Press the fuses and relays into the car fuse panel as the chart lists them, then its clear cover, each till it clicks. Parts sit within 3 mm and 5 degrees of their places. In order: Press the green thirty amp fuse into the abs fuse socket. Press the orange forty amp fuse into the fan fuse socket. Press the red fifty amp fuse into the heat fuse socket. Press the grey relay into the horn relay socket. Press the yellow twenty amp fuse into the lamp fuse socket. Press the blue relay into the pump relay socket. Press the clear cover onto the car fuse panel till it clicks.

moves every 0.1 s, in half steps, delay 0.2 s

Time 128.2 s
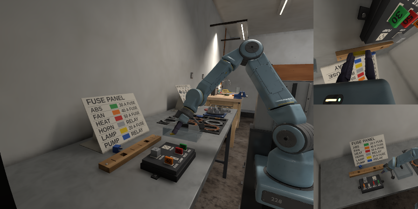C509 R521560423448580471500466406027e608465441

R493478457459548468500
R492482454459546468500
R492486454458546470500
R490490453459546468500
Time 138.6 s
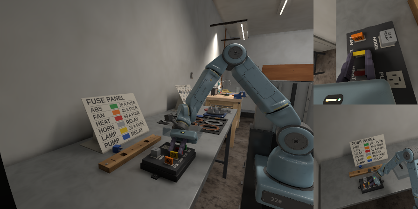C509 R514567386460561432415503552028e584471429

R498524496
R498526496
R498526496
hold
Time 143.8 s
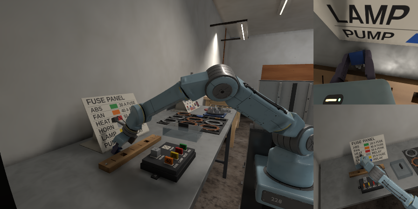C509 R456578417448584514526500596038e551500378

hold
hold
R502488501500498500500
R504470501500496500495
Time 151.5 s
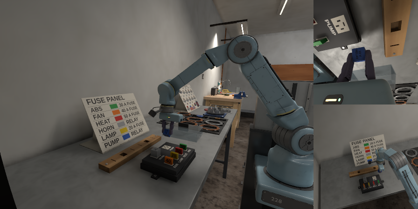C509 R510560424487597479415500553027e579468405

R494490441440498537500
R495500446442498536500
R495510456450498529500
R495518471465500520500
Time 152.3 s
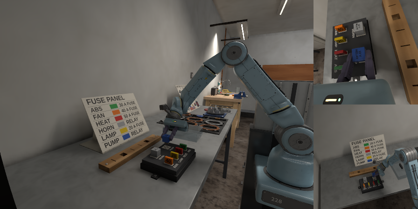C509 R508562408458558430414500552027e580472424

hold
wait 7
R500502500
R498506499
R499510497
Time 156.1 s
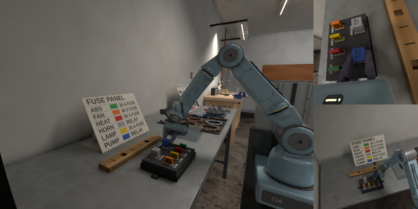C509 R508566408457557430414500552027e578474426

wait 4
R503504499
R501506498
R501506496
hold
R498504499
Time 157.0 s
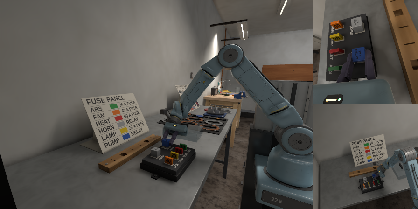C509 R508566408457557430415499552027e578474426

R500506500
hold
hold
hold
R498506499
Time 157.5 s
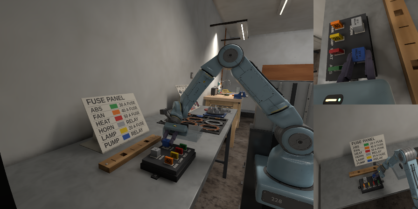C509 R508566408457557430414500552027e578474426

R497506498
R496506499
R494506501
hold
R496504502
R498506503
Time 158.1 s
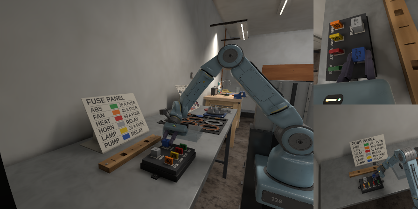C509 R508566408458557430414500552027e578474426

hold
R499506504
R501506506
hold
R504506505
R505506503
hold
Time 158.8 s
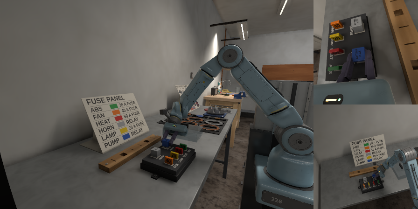C509 R508566408457557430414500552027e578474426

R502506501
hold
R499506502501502498500
R499506502501504498500
hold
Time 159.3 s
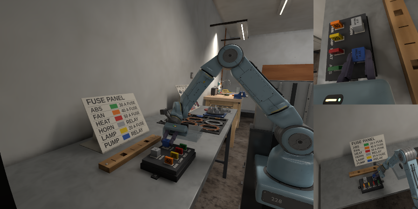C509 R508566408457557430415500552027e578474426

R501506498
hold
R501506496
R500506493
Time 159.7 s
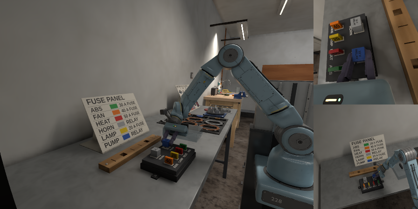C509 R508566408456557431416500554027e578474425

hold
R498506492
R497506491
R495506489
R493506488
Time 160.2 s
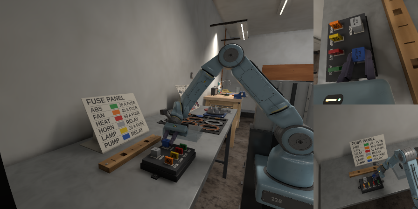C509 R508566408456558431416500554027e579473425

R492504490
R491506492
R494506494499498502500
R496504495499496502500
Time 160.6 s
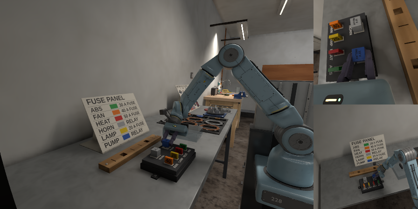C509 R508566408457558431415500553027e578473425

R499504497499496502500
R503506499499496502500
R504506501
hold
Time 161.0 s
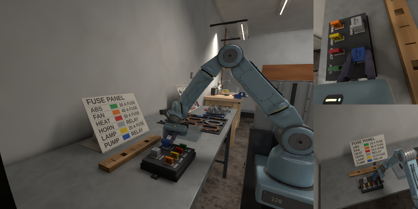C509 R508566408458557429414500551027e578474426

hold
R500506500
R500506500501500498500
R500506500501502498500
hold
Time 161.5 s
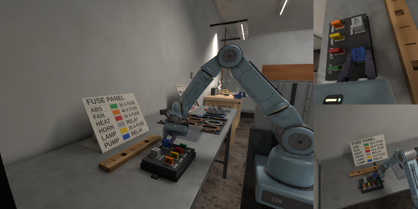C509 R508566408458557429414500551027e578474426

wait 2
R500508500
R499506502
R499506504
hold
R500506507
R501506510
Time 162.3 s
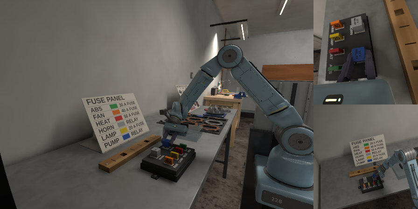C509 R508566408458557429414501551027e578474426

hold
R503506514
R505506515
R506506516
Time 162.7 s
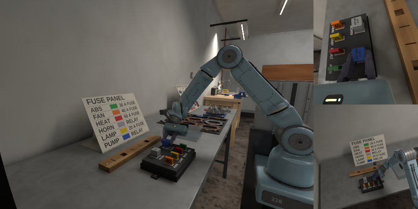C509 R508566408458556429414501551027e578474426

R505506511503500499500
R503508507501500498500
R502508504498502499500
R502508501497502501500
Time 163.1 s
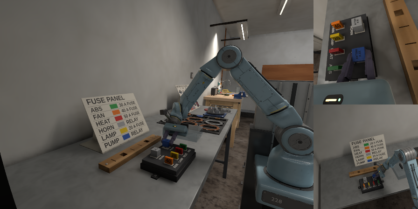C509 R508566408458555428414501551027e578475427

R502510501497500501500
R500510500497500501500
R499512497
R499512497500500500500
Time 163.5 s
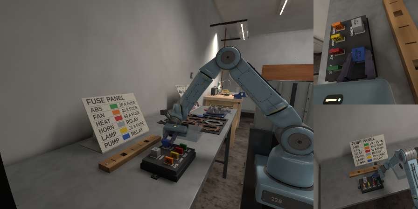C509 R508566408456551426415502552027e577476428

R499514497498500499500
R499516497498500499500
R501516496498500499500
R499518494
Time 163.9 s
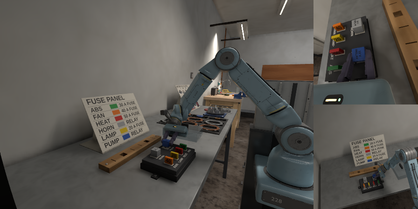C509 R508566408456549425415504552027e577476429

R499520494499498497500
R500522493499498497500
R500522493498498499500
R500524493498500499500
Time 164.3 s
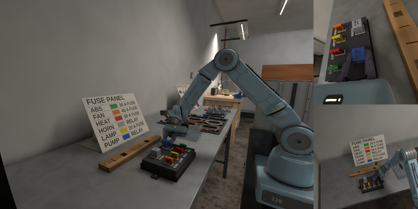C509 R508567409456547423415506552027e576477431

R500524493
R501526491502498497500
R501528491
R501530491505498496500
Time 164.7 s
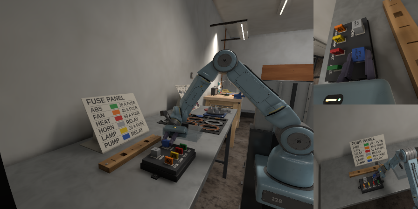C509 R508567409456545422415507552027e576478432

R502530494
R502526494
R502518494
R502512494
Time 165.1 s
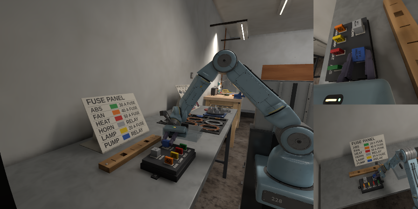C509 R508567409457546422415508551027e575478431

R501510496
R501508496
R502506497
hold
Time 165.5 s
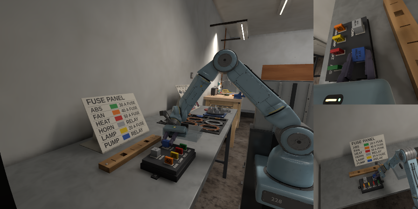C509 R508567409458547423415507551027e576478431

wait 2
R499506497
hold
R499508497
R499510497
R501512496
hold
R501514496
R501516496499500497500
hold
R501518496
R501520496
hold
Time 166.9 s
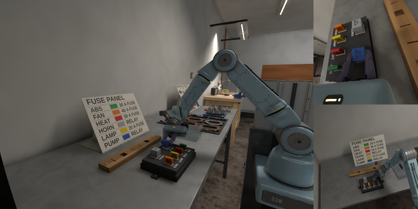C509 R508567409458547423415508551027e575478431

R501522496501498498500
R502524494502498497500
R502526494
hold
R498502499500500500500
hold
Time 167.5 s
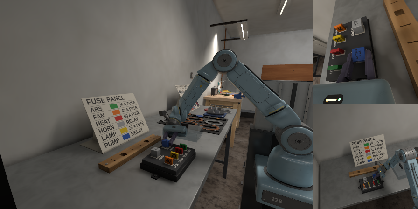C509 R508567409458547422415509551027e575478431

hold
hold
hold
R498490499
R498480499502500501500
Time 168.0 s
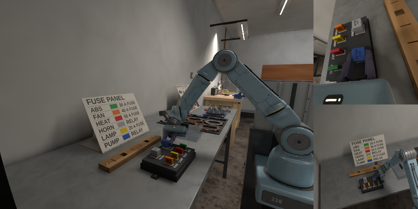C509 R508567409458547422414509551027e575478431

R499472497506500502500
R499472497512500503500
R499492497518500502500
R499498497516500501500
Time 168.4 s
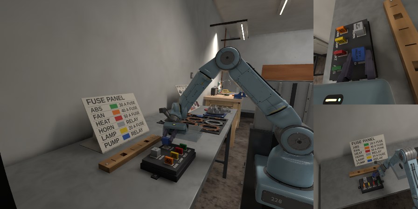C509 R508563408458550424414506551027e577476428

R501500498509500501500
R501502498504500501500
hold
hold
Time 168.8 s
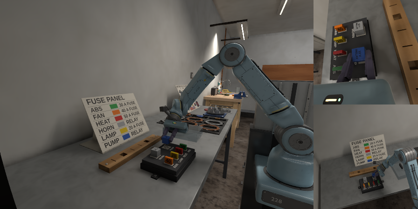C509 R508563408458557430414500552027e579472424

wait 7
R500502500
R500506500
R500510500
R502510501
R502510501
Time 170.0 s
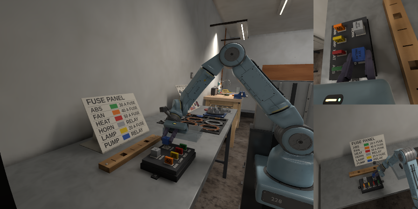C509 R508563408458557430414500552027e579473424

R500510500
R498510499
R500510500
R500514500
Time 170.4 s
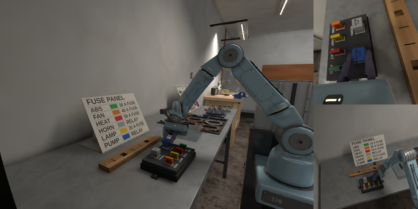C509 R508565408458557429414500552027e578474425

R498516499
R499518497503500499500
R499522497
R499526497
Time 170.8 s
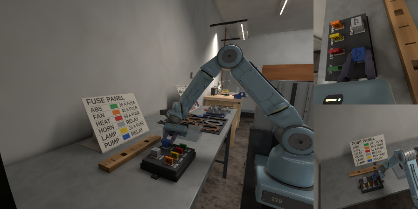C509 R508566408457556429414500552027e577474425

R498528496
R498532496
R498534496
R498530496
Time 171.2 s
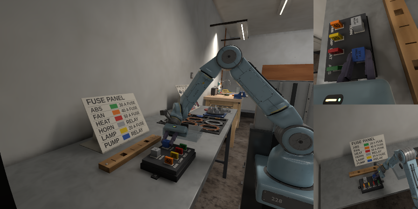C509 R508567408457556429414501552027e576475426

R497502501500500500500
hold
hold
hold
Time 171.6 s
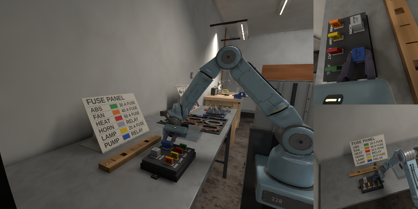C509 R508567408457556429414500552027e577475426

hold
hold
R500500500
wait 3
R500500500500500500510
R500500500500500500505
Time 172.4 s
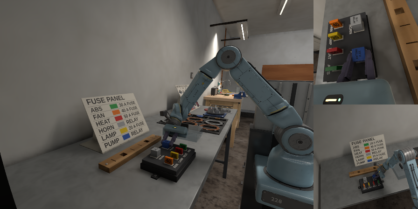C509 R508567408457556429414500552027e577475426

hold
R497500501
hold
R497484501
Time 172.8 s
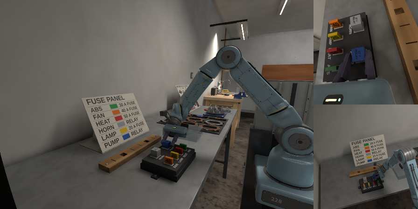C509 R508567408457556429414500552032e577475426

R499462502
R506448513501512498500
R515444532505530496500
R526450551509544494500
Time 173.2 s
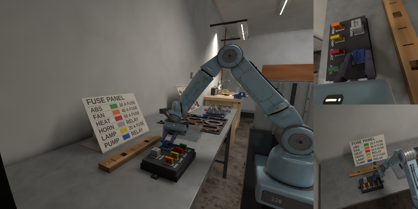C509 R507562409457556429415500553032e581471423

R535466566508554491500
R543476581508558491500
R547480589508556491500
R548486594506556487500
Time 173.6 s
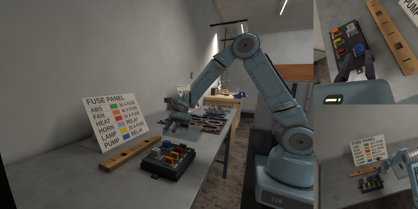C509 R512553419441561448434501575032e592463418

R550490595503554488500
R550494598503554488500
R549498597503554488500
R548500594503556488500
